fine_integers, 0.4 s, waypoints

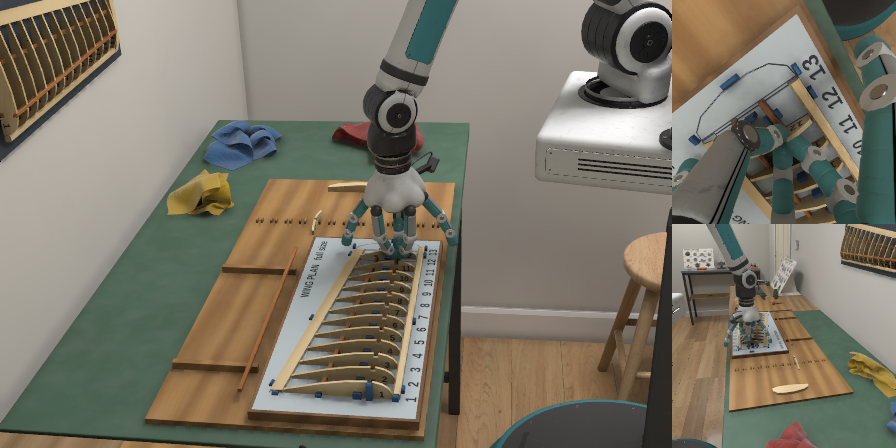R 378 257 50, -2 -3 -100, -23 97 -2, 2, tips 0 -8 146, 89 -29 145, 6 7 147, -6 6 147, -90 -29 145. Base. Camera -86 1622 840, 34 -82 -46, -93 -36 -5
37793,25692,5027,3615,-30971,352,166,0,-822,14619,8930,-2866,14535,618,705,14690,-612,646,14705,-8957,-2880,14512,0,0,0

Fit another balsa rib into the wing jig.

37822,25657,4761,3455,-30939,220,0,0,-422,14419,9015,-2892,14514,319,403,14389,-310,245,14404,-8946,-2868,14521,-11,-4,0
